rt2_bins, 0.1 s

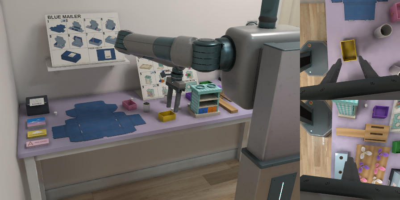R 569 -325 220, 0 0 -100, 100 -2 0, 0. L 516 169 62, -2 10 -99, 98 18 0, 63. Base. Camera -884 783 762, 87 -30 -39, -32 -95 1

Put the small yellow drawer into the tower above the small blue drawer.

0 128 128 128 128 128 128 255 128 127 124 128 128 128 130 128 128 128
